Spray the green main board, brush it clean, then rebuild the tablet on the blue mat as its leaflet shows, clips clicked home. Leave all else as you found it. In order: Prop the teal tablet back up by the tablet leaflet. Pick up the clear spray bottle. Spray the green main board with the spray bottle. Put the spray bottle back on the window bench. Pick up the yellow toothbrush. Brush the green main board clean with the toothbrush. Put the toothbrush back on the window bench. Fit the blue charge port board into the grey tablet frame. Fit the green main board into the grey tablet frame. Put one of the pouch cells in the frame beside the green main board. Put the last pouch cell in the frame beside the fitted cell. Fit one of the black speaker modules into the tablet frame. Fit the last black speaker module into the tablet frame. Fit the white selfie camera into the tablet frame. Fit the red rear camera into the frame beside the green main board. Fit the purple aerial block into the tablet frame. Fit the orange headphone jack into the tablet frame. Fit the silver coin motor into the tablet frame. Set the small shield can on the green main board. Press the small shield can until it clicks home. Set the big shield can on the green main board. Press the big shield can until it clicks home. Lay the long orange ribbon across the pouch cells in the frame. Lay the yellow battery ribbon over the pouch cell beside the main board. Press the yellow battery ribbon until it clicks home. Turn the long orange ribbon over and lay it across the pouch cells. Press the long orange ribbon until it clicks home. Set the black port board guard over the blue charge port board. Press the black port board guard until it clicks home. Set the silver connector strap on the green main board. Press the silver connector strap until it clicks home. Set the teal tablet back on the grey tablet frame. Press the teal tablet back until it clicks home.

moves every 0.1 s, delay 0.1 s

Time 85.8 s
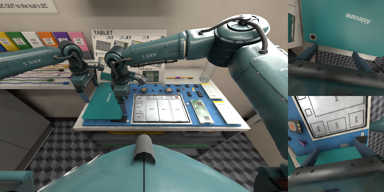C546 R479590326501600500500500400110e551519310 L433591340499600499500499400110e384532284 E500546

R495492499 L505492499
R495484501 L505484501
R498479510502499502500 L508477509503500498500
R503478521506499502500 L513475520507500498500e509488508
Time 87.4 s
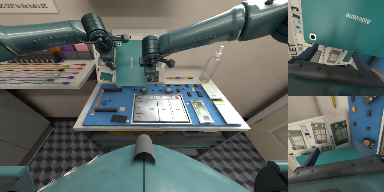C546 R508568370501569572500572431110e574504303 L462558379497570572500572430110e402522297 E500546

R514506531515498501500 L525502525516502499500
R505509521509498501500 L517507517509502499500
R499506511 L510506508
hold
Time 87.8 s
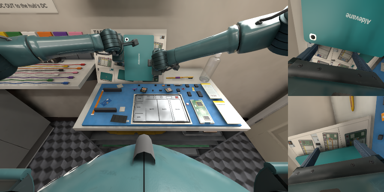C546 R516571384500551586499586449110e577511305 L470558391497551586499586449110e409526303 E500546

L506500499501502498500
hold
hold
L506500498
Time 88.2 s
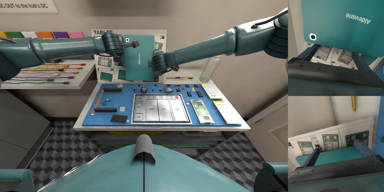C546 R516572384500550586499586450110e577511305 L471559391497551586499586449110e409526303 E500546

L506501498
R495503498 L506505497500501499500
R495508497 L506509497
R495508497 L506510497
R495505498e497500501 L505507498
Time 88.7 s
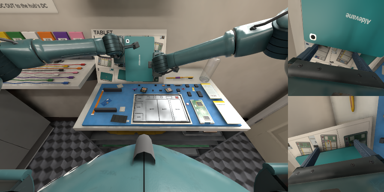C546 R517573384500550586499586450110e577512306 L471560390497551586499586449110e409527303 E500546

R497502499 L504503498
R499500499 L502501498
R500499499
R500499500 L501500499500501499500
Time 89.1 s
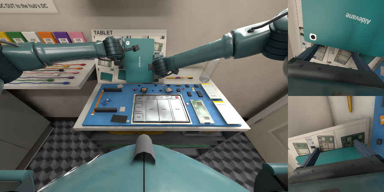C546 R517575383500550587500587450110e577513306 L471562390498551586499586449110e408528303 E500546

hold
hold
R502499499 L499499498
R504497496 L496498496
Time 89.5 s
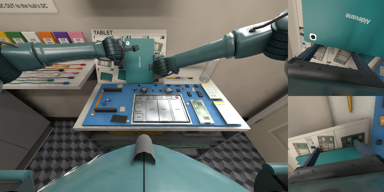C546 R517575383499550586500586450110e578512305 L471562390499551586500586449110e408528302 E500546

R504493489 L495493490e492492494
R506490482499500500500 L496490481499500500500
R516489477494502503500 L500489469494500500500
R528489475489504508500 L503492458487500500500
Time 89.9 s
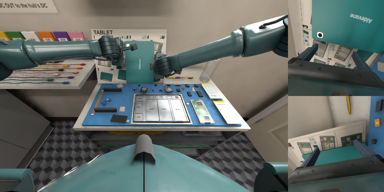C546 R519572379499551586500586449110e581510304 L470560385499551586499586449110e405525300 E500546

R541487472488507515500e549489470 L507498444476500500500
R549486470489510521500e558495461 L509505433466500500500
R554485470492514525500 L510511429460500500500
R555486472493516526500 L511517430458500501500
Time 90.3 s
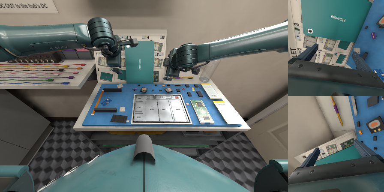C546 R535567368495563578478575438110e601506292 L472559363499575566500566425110e403519297 E500546

R556486474494516528500 L511525433458500501500
R556487476495515529500 L511529438461500500500
R557488477496514529500 L507529456472500500500
R557488478497512529500 L504525476484500500500
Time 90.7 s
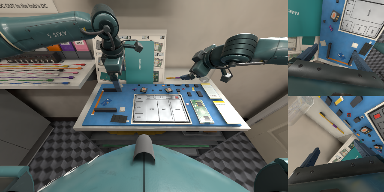C546 R558561357486566574438553442110e625517269 L476568335499599514500514401110e406520300 E500546

R557488480498508529500 L502516491493500500500
R557489483500505528500 L501506497
R557490486504501527500
R554492488506499525500e498544458
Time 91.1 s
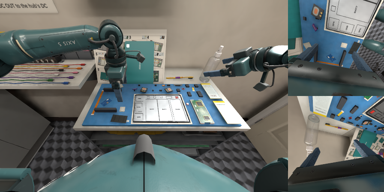C546 R582555348469558575416519450110e636537242 L477575328499600500499500400110e407524301 E500546

R545495493508499519500e496533471
R530497498508499512500e496521485
R515500500
R505499500502500501500
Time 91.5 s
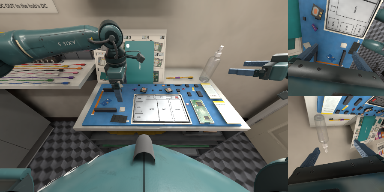C546 R602553345454539580413500450110e635551228 L477575328499600500499500400110e407524301 E500546

hold
hold
R503507506500499500500
R507513513500497501500e503487508
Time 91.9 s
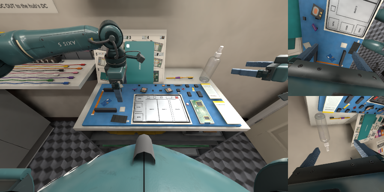C546 R603553345453537580413500450110e635552228 L477575328499600500499500400110e407524301 E500546

R512515521502495502500
R514514528503493502500
R516512532504492503500
R514512535504492503500
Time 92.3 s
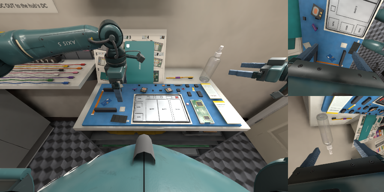C546 R607558353447534578417499444110e636545235 L477575328499600500499500400110e407524301 E500546

R510511536505492502500e494471550
R503510534505494502500e491487547
R496511528503496502500e491498536
R494508518e494501521
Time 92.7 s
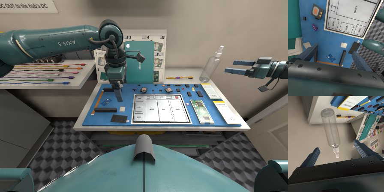C546 R611563367437528573424500435110e634533254 L477575328499600500499500400110e407524301 E500546

hold
hold
hold
hold
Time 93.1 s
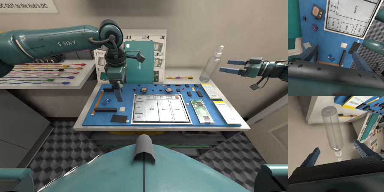C546 R610565372436526572425500434110e632533260 L477575328499600500499500400110e407524301 E500546

hold
hold
R501500500
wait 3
R496503503
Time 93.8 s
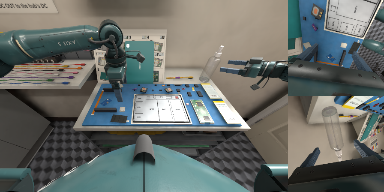C546 R610565372436526572425500434110e632533260 L477575328499600500499500400110e407524301 E500546

R492507508500500500483e498505508
R486512517
R482515523500500500472
R478514527
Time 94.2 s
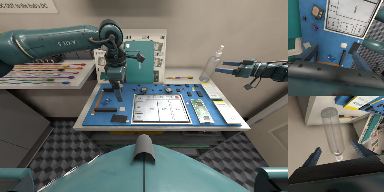C546 R605569377436526572425500434096e631535263 L477574328499600500499500400110e407524301 E500546

R478513526500501500489
R482509520
R489505512
R495502506 L500500500
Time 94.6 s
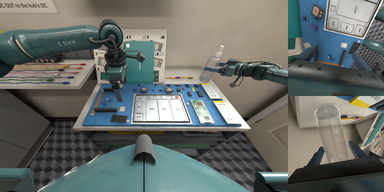C546 R597574386436526572425500434080e626537274 L477574328499600500499500400110e407524301 E500546

hold
hold
R500500499500500500472
hold
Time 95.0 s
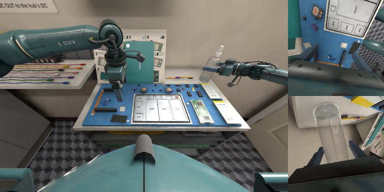C546 R596574387436526573425500434080e625537275 L477574328499600500499500400110e407524301 E500546

hold
hold
hold
hold
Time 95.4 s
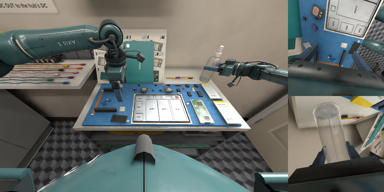C546 R596574387436526573425500434058e625537275 L477575328499600500499500400110e407524301 E500546

R500500500500500500493
hold
R500500500500500500504
hold
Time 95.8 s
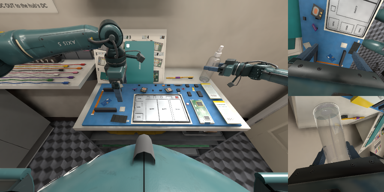C546 R596574387436526573425500434058e625537275 L477575328499600500499500400110e407524301 E500546

hold
hold
hold
R501494499499500499500 L507493496500499499489e505493501
R501488497497500498500 L517486492501499497470e509489502
